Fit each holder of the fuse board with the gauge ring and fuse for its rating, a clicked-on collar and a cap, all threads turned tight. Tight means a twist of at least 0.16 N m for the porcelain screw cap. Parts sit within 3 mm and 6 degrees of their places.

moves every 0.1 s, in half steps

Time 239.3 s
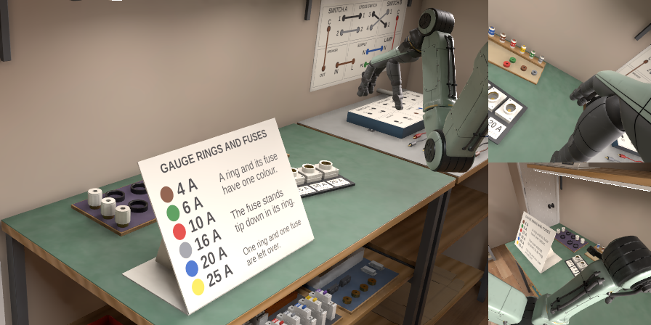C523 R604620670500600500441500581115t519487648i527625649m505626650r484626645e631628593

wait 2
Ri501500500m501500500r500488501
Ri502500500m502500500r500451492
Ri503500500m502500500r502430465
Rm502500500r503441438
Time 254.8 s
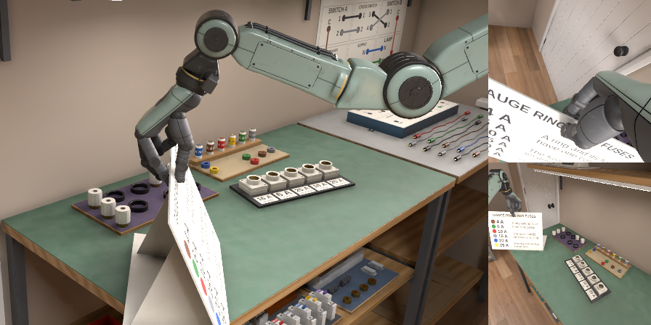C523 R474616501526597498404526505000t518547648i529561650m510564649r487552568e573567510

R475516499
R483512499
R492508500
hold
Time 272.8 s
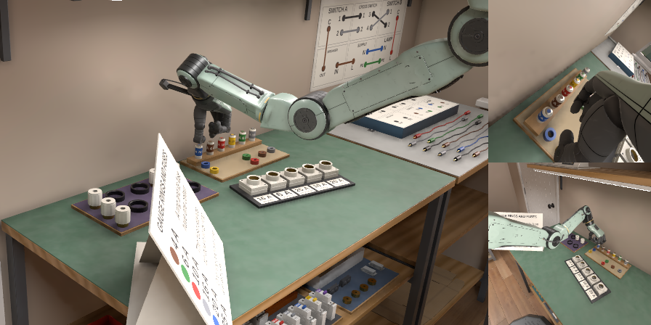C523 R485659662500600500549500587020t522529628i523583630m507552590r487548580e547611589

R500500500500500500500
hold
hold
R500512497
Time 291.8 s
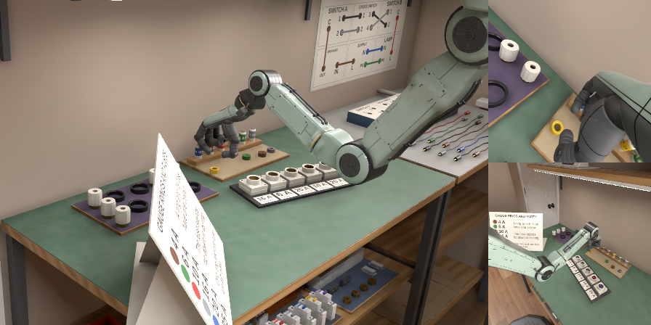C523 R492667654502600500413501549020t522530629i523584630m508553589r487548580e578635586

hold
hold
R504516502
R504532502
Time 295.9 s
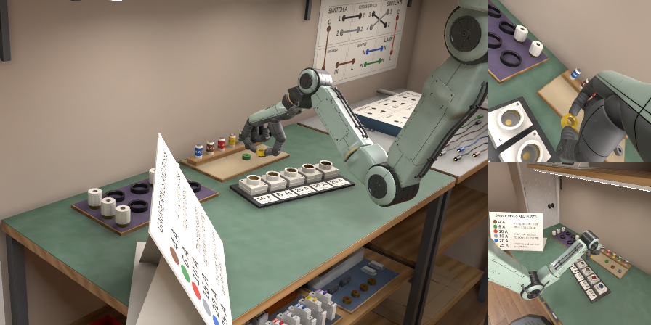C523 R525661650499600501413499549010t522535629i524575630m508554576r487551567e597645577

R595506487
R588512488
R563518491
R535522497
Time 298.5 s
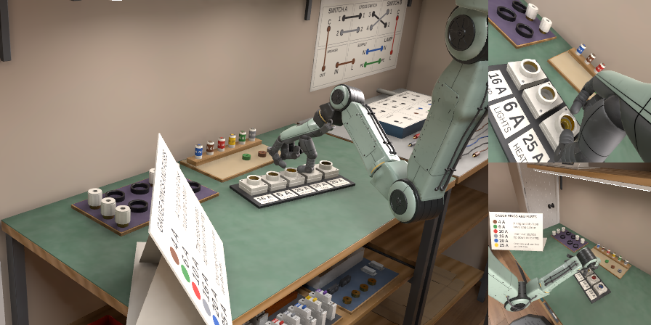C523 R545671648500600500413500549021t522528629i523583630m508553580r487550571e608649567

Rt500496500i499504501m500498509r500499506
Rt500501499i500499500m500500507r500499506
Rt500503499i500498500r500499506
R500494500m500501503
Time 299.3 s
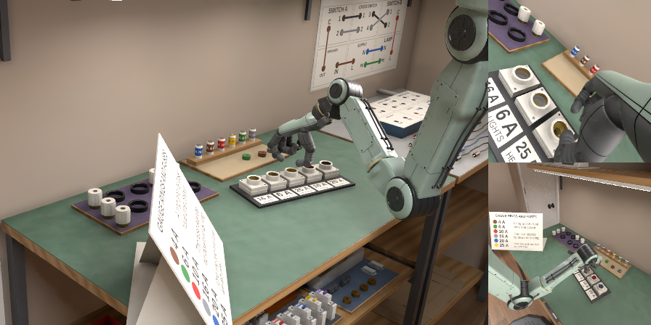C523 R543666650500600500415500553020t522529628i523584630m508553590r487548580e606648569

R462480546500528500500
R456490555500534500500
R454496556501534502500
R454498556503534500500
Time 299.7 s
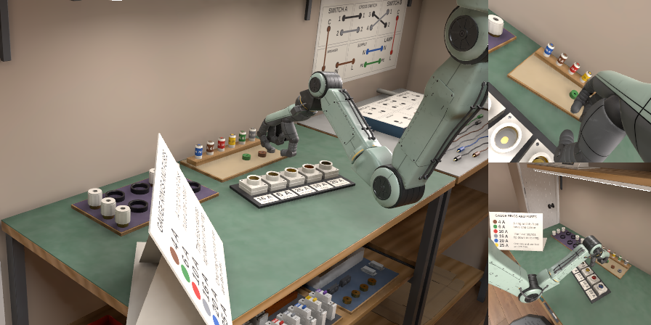C523 R533664662500600499431501573020t522529628i523584630m508553590r487548580e599645577

R454498556502536499500
R451498556503536500500
R451500556503534500500
R454502556501534502500
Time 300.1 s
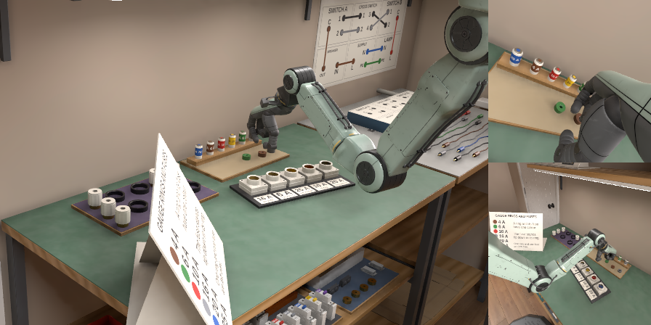C523 R523664674500600499453501588020t522529628i523584630m508553590r487548580e590640585

R454506556501536502500
R461512548503530500500
R472518533503520500500
R485518516502512499500
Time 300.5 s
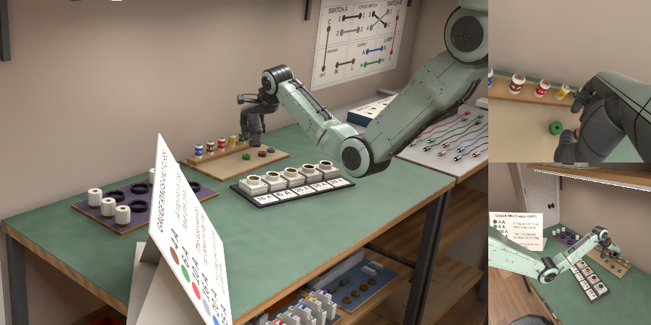C523 R515667684500600499471501596020t522529628i523584630m508553590r487548580e581634592

R495510506
hold
R502500499501500502500
hold
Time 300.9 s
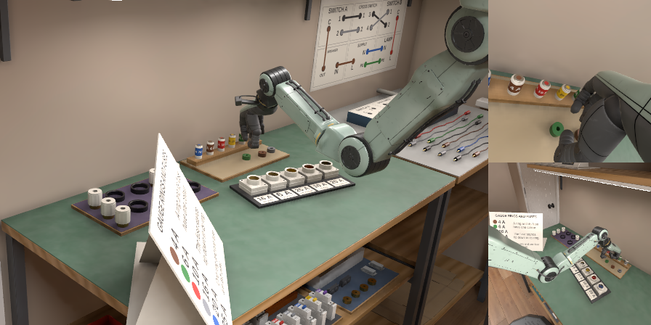C523 R515668684500600500473500596020t522529628i523584630m508553590r487548580e580633592

R500500500
R500508500
R498522501
R498536501
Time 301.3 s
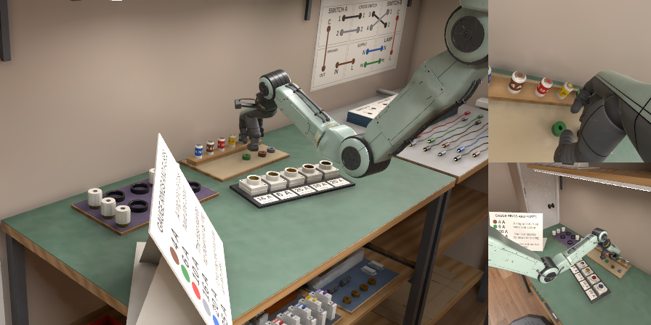C523 R515670684500600500473500596020t522529628i523584630m508553590r487548580e581633592

R500546500
R502542499
R502530499
R500516500
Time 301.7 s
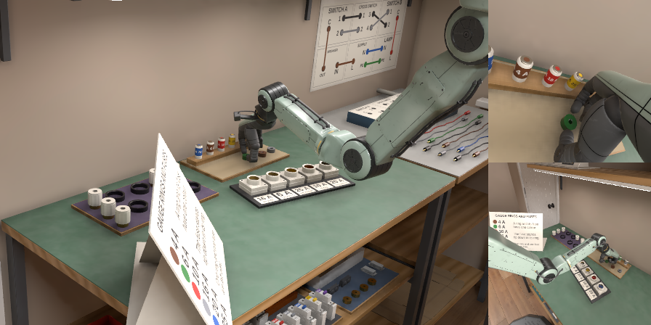C523 R515679684500600500473500596020t522529628i523584630m508553590r487548580e582634590

hold
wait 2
Rt500503500i500497500
Rt500505500i500495500
Ri501495500
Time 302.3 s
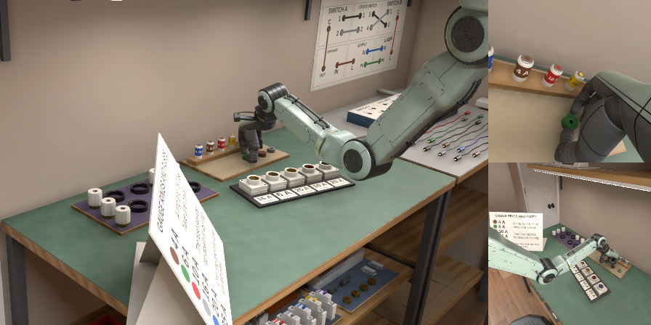C523 R515679684500600500473500596015t522532628i523580630m508553590r487548580e582635590

Ri501495500
Ri501495500
Rt500501500i500495500
Rt500498500i500499500
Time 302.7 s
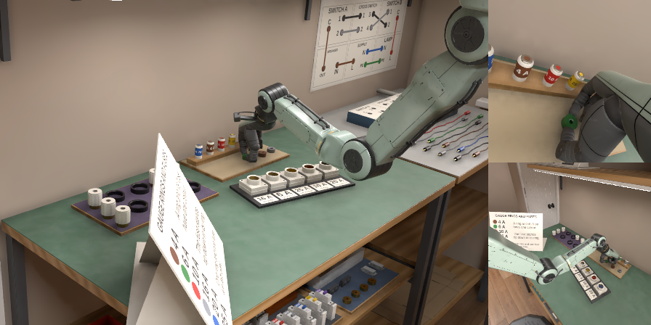C523 R515679684500600500473500596011t522533629i524575631m508553590r487548580e582635590

Rt500501499i500499499m500500498r500500499
Rt501504498i501497498m500499496r500500496
Rt501505498i501496498
Rt501505499i501494498m500500496r500500496
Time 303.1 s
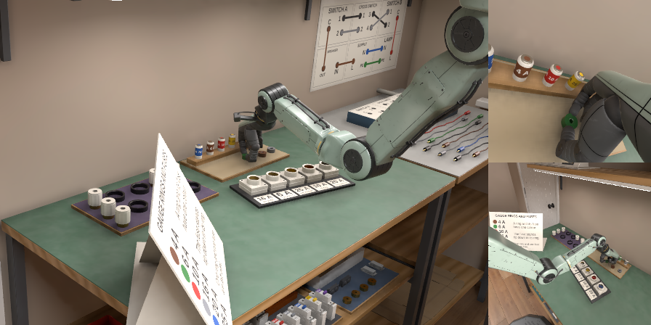C523 R515679684500600500473500596009t523535628i524575630m508552586r487548576e582635590

Rt500505499m500500496r500500497
Rm500500496r500500497
Rm500500496r500500497
Rm500500496r500501497
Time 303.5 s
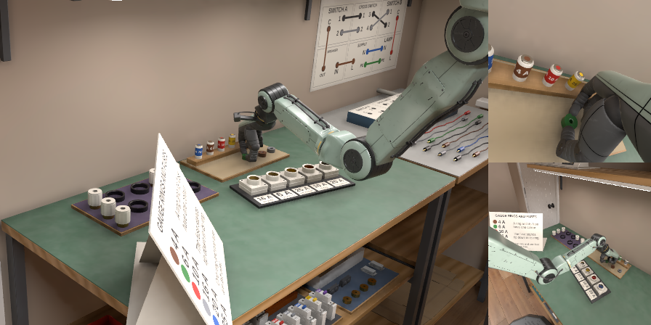C523 R515679684500600500473500596009t522535628i524575630m508552581r487549572e582635590

hold
R500494500m500500497r500501497
R500488500
R500472497m500501498r500501498
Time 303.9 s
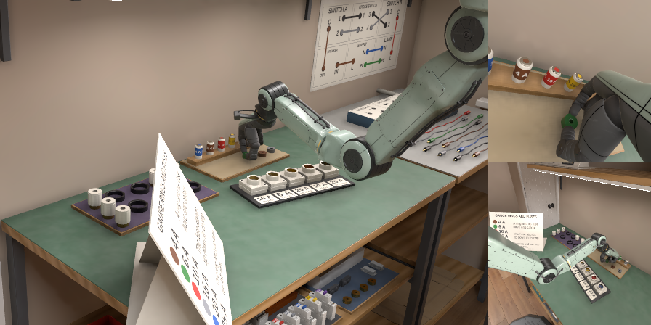C523 R515677684500600500473500596009t522535629i524575630m508552577r487550569e582634590

R503454490
R510442473m500502499r500502499
R521440445
R529450421
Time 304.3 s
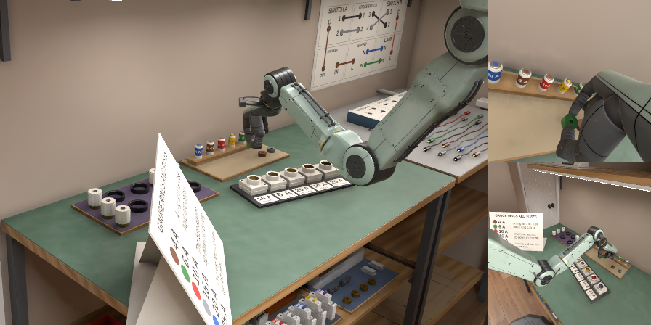C523 R518665675499600501473499596010t522535629i524575630m508554576r487552568e583637587

R534468408
R536486401
R538496400
R538502400
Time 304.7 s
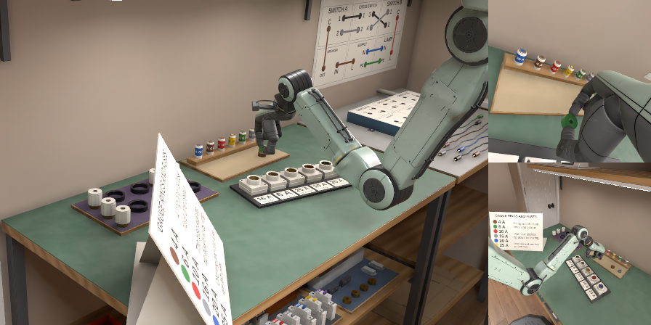C523 R526661654499600501473499596010t522535629i524575630m508554576r487552568e591644573

R538508403
R531514420
R519522449
R510522473
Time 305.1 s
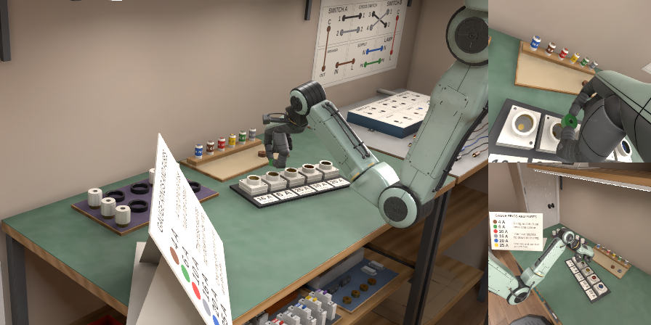C523 R532665639500600501473499596010t522535629i524575630m508554576r487552568e601649561

R503512490
hold
hold
hold
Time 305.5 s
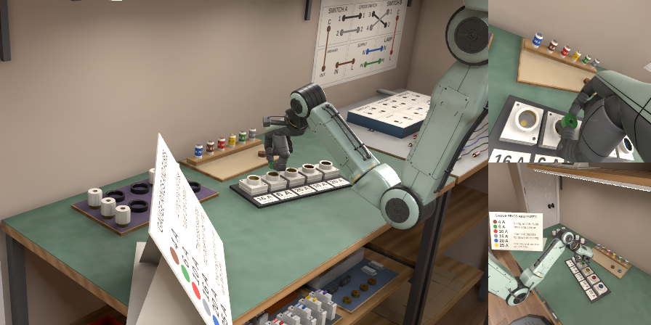C523 R532665638500600500473500596010t522535629i524575630m508554576r487552568e602649561

R502514499
R502526499
R500526500
R500522500
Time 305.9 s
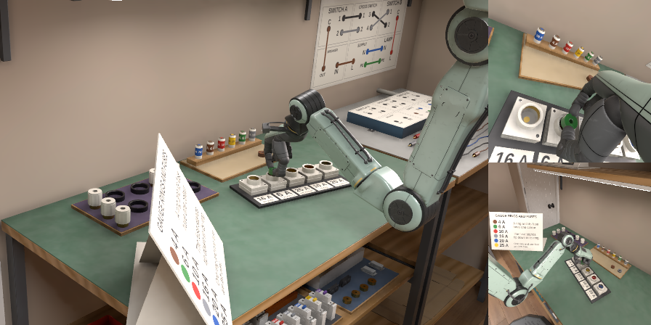C523 R532670638500600500473500596010t522535629i524575630m508554576r487552568e603650559

hold
R502504499
hold
hold
Rt500502499i500497499
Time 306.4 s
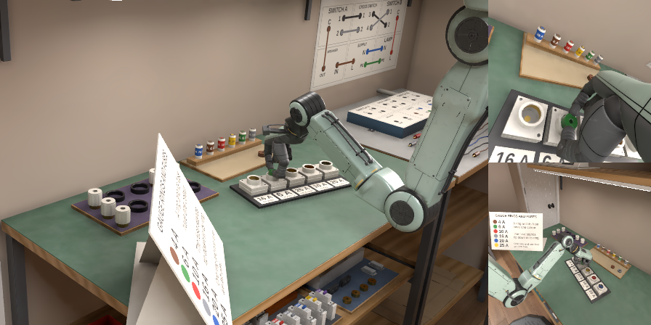C523 R532671638500600500473500596010t522535629i524575630m508554576r487552568e604650559

R500502500t500501500i500499500
Rt500499500i500501500
hold
Rt500498500i500501500
Rt500498500i500502500
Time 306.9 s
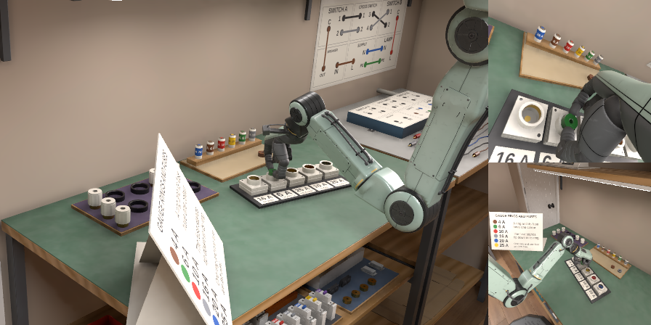C523 R532671638500600500473500596013t522534629i524576630m508554576r487552568e604650559

Rt500494501i499506500m500500501r500500501
Rt500493501i499509500m500499506r500498505
Rt500493500i498509501m500500507r500497508
Ri499503501m500500507r500497508
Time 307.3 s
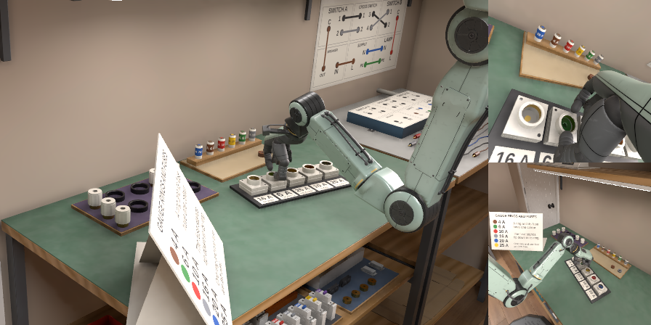C523 R532671638500600500473500596023t522527629i523585630m508554581r487550573e604650559

Rt500501500i500499501m500500506r500499506
Rt500503500m500499505r500500504
R500494500m500499504
R500488500
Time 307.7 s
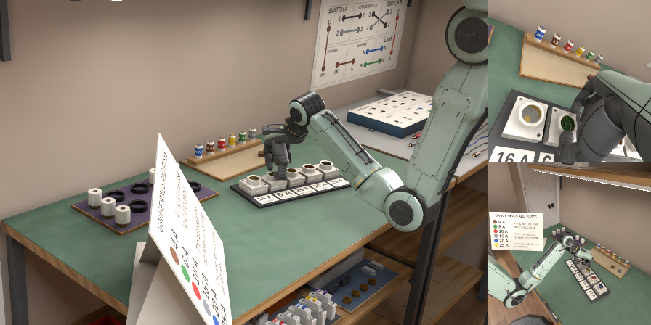C523 R532671638500600500473500596021t522528629i523584631m508553588r487549579e604650559

R500478507m499499502
R501470524500498500500
R502472550500496500500m500500501
R502482578500494500500
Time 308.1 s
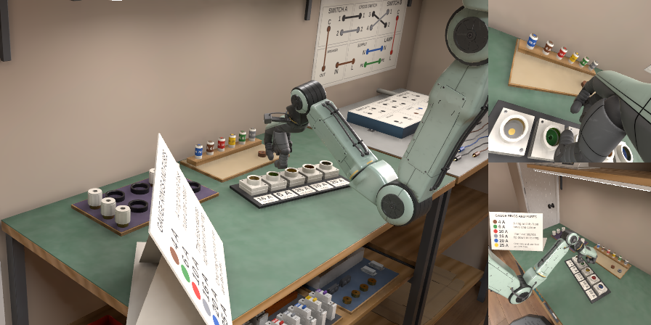C523 R533665646500600500470500596020t522529629i523584631m508552590r487549579e600649564

R502490598500492500500
R503496605500492500500
R505500605500492500500
R505500605503492500500
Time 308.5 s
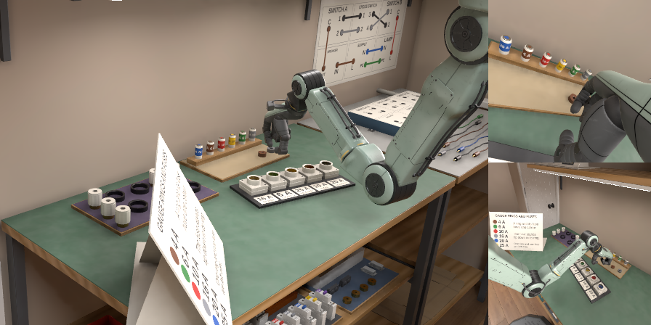C523 R534664669500600499464501593020t522529629i523584631m508552590r487549579e594644578

R504498604503492500500
R504500604503492500500
R503502602501492502500
R501506599501492502500
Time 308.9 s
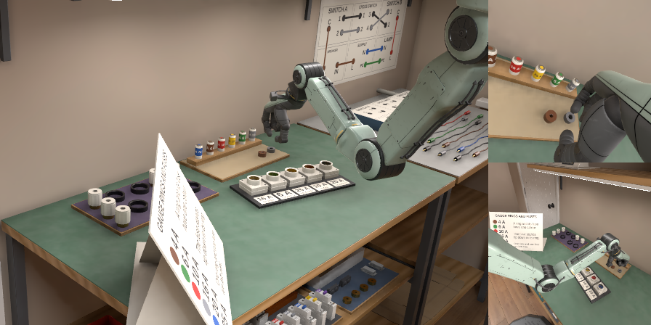C523 R534664692500600499458501591020t522529629i523584631m508552590r487549579e591636594

R502510580503494500500
R502518553
R501518524
R500510507
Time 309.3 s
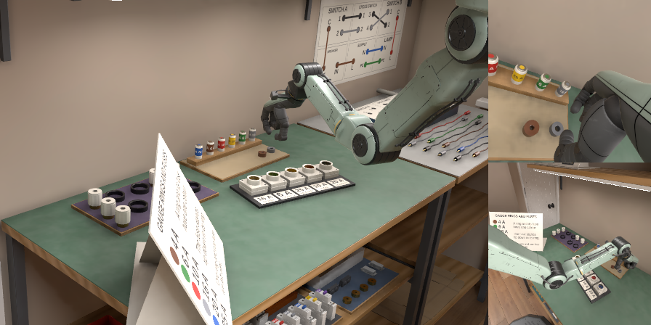C523 R535668703500600499457501590020t522529629i523584631m508552590r487549579e589630603

hold
hold
hold
hold
R497514500500498500500
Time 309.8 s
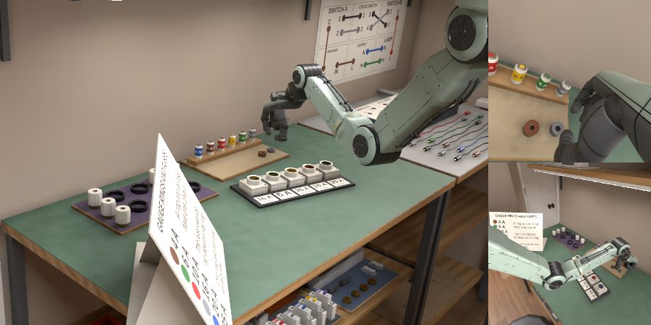C523 R535668703500600500457500590020t522529629i523584631m508552590r487549579e589630602

R497530500
R497542500
R499544498
R500534500
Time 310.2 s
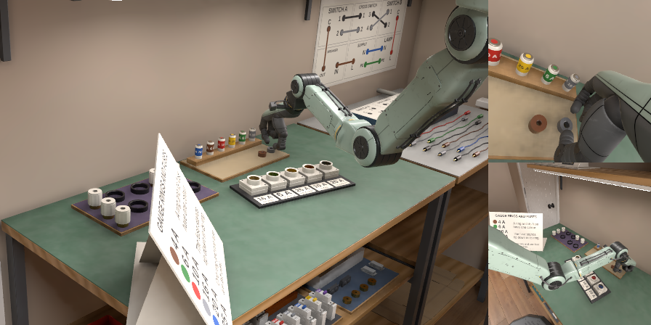C523 R534676702500600500456501590020t522529629i523584631m508552590r487549579e590631601

R500522500
hold
R500502500
hold
hold
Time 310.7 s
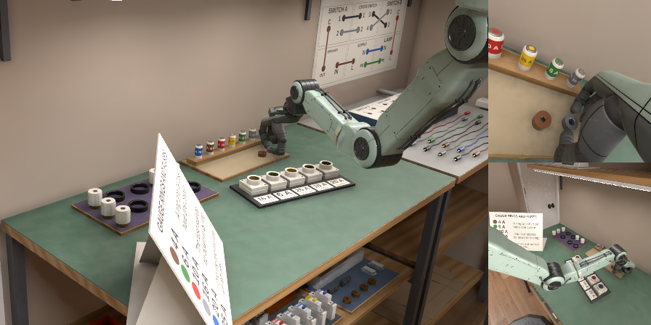C523 R534679703500600500456500590020t522529629i523584631m508552590r487549579e590631601

Rt500502500i500498500
Rt500505500i500495500
Ri500495500
Ri501495500
Ri501495500
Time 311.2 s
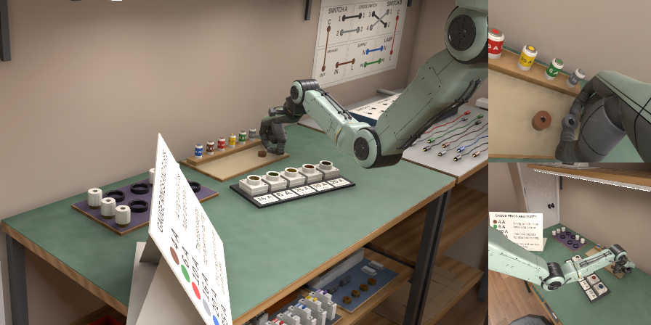C523 R534679703500600500456500590013t522534629i523578631m508552590r487549579e590631601

Rt500501500i501495500
Rt500502500i500498500
Rt501500499i500499499m500500499
Rt501502499i501497498m500500497r500500498
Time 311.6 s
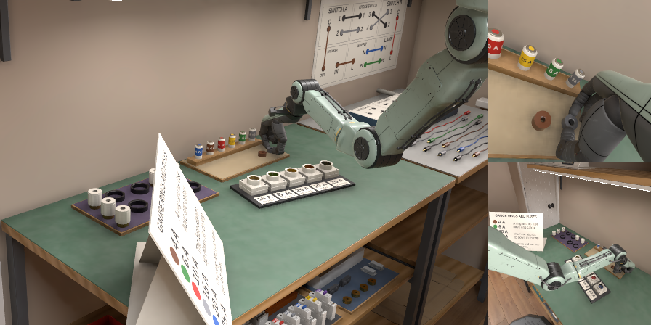C523 R534679703500600500456500590011t522534629i524576631m508553590r487549579e590631601

Rt501504498i501494497m500499496r500500496
Rm500500496
Rt500506498i501494498m500500496r500500497
Ri501494498m500500496r500500497
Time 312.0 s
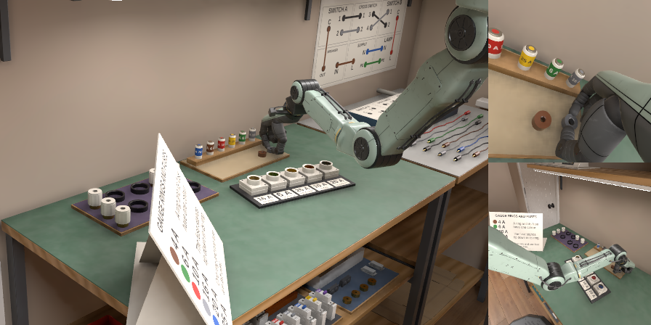C523 R534679703500600500456500590009t523535628i524575630m508552585r487549576e590631601

Rm500500496r500500497
R500498500m500500496r500500497
R500490500m500500496r500501497
R500480497
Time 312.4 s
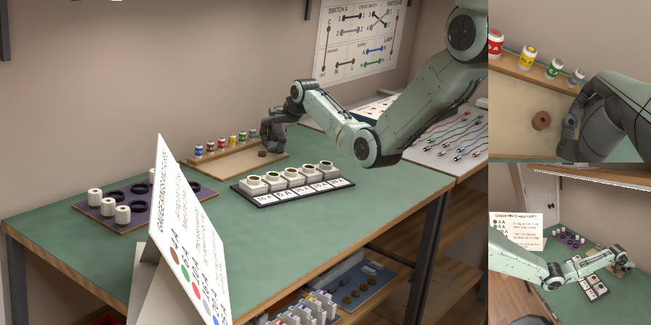C523 R534678703500600500456500590009t523536628i524575631m508552580r487549571e590631601

R498462491m500501497r500501497
R495448479
R490442453
R484446425m500501499r500502499
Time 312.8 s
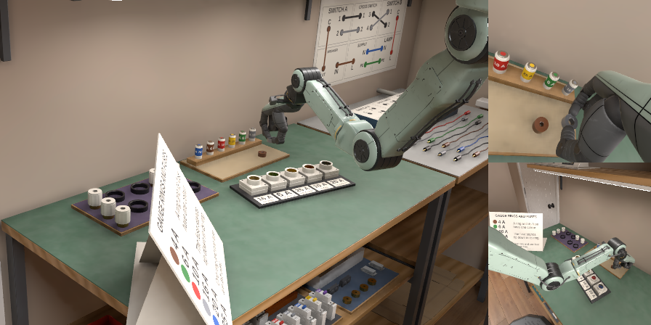C523 R533668697500600500456500590009t523536628i524575631m508553577r487550568e590633598

R480460405
R477476398
R477490395
R476498393
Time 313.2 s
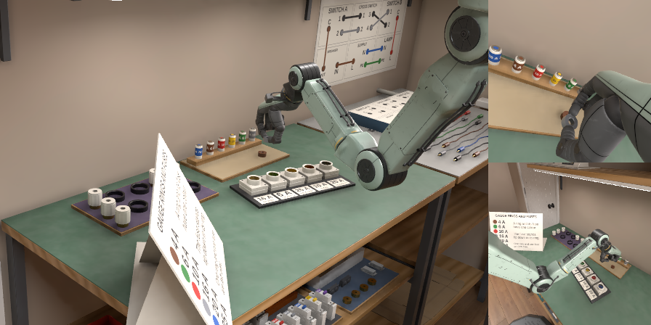C523 R529661678500600501456499590010t523536628i524575631m508554576r487552568e591640585

R476500393
R476500393
R476502393
R476504393
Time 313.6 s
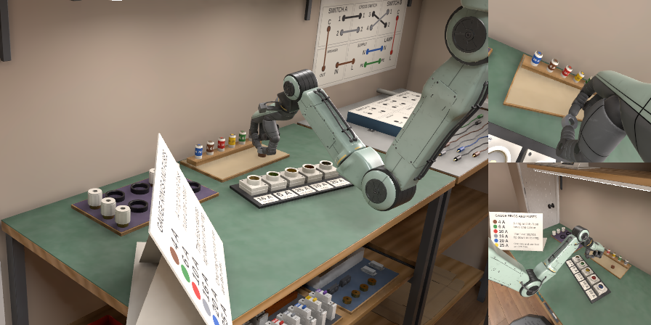C523 R524661655500600501456499590010t523536628i524575631m508554576r487552568e593645572

R477506395
R478508402
R484516427
R491522457
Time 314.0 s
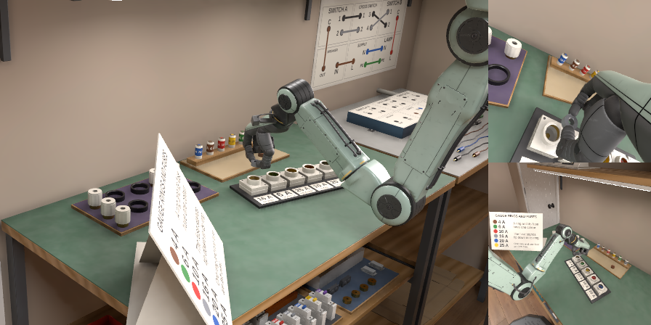C523 R519663631500600501456499590010t523536628i524575631m508554576r487552568e597648562

R495516484
R498506497
hold
hold
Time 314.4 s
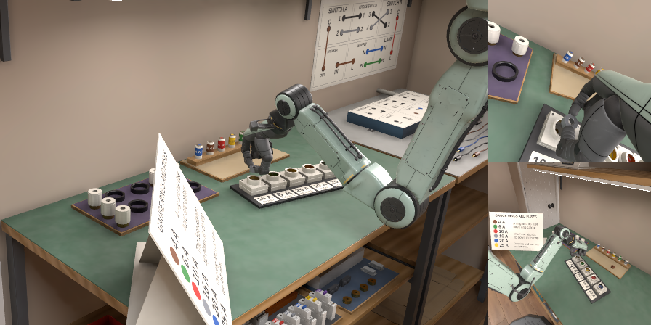C523 R519665629500600500456500590010t523536628i524575631m508554576r487552568e598649560

R502514499
R502528499
R503530500
R502522499
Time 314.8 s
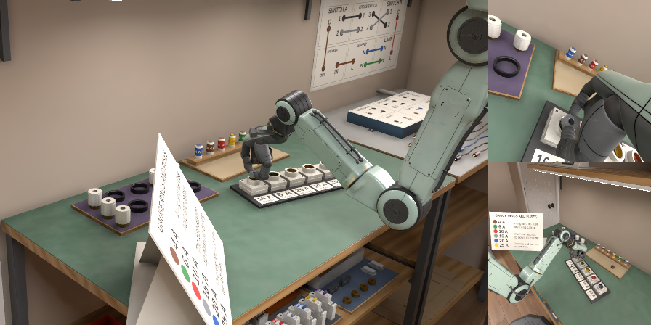C523 R519670629500600500456500590010t523536628i524575631m508554576r487552568e600649559

R502512499
hold
hold
Rt500502499i500497499
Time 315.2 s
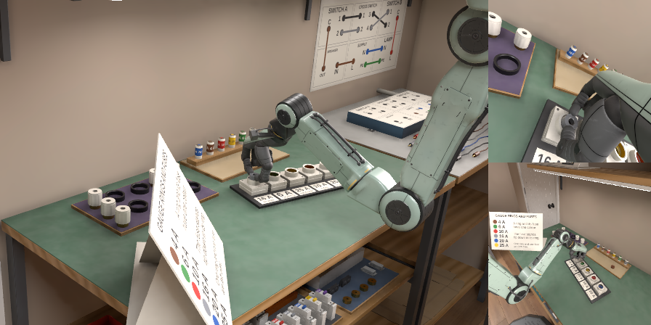C523 R519671629500600500456500590010t523536628i524575630m508554576r487552568e600649559

Rt500501500i500500501
Rt500499500i500501500
hold
Rt500499499i500501500
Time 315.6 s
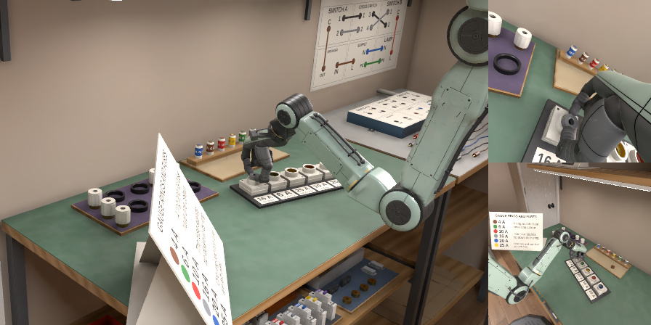C523 R519671629500600500456500590011t523535629i524576630m508554576r487552568e600649559

Rt500498500i500502501
Rt500494501i499506501m500500501r500500501
Rt500492502i499510501m500499506r500498505
Rt500493501i498511501m500498509r500497508
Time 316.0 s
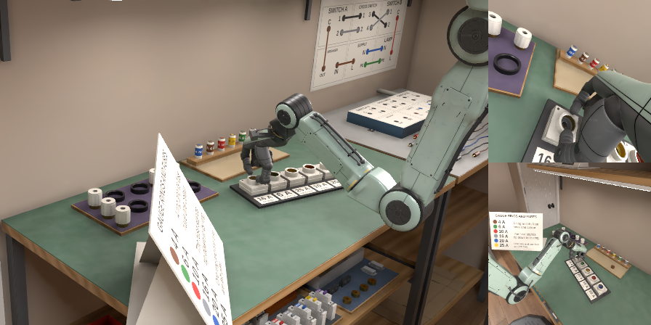C523 R519671629500600500456500590021t523528630i523582630m508553580r487551571e600649559

Rt500497500i498508501m500498509r500497508
R498500501t499502499i499501500m500500507r500499506
Rt500503499i500497500r500500504
R500494500m500500503r500500502
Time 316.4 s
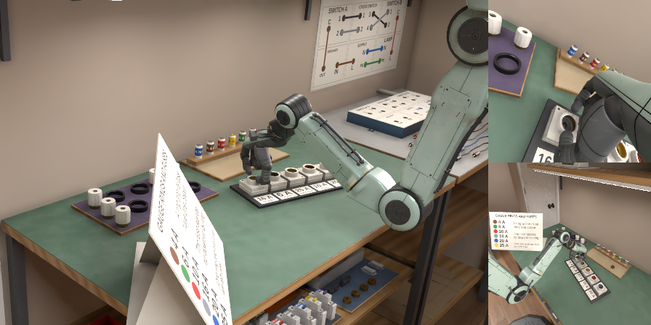C523 R519671629500600500456500590021t522528629i522585631m508553588r487549579e600649559

R500488500
R500476500i500499500m500500501r500500501
R498464501
R490448510
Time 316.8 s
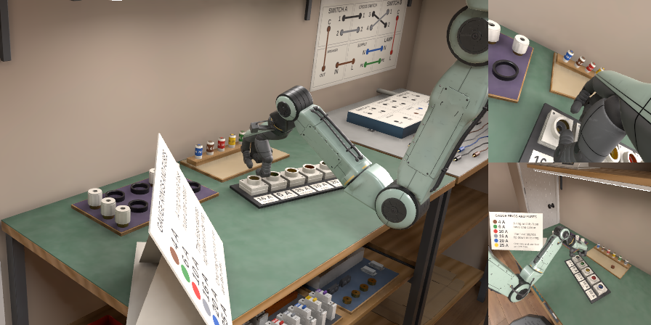C523 R519665629500600500456500590020t522529629i523583630m508552590r487549580e598649560

R475432523
R458436541
R443460557
R435482563
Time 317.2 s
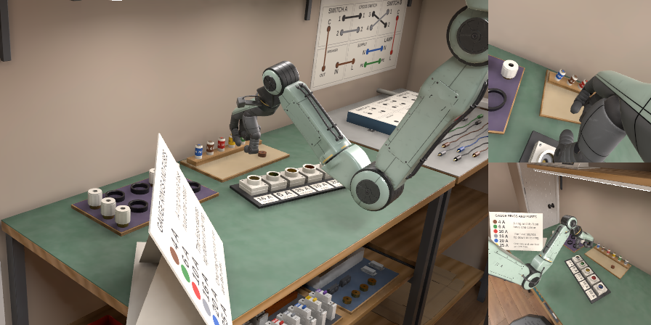C523 R510654638500600500456500590020t522529628i523583630m508552590r487549580e585643570

R433496564
R445508553
R463516534
R481516519
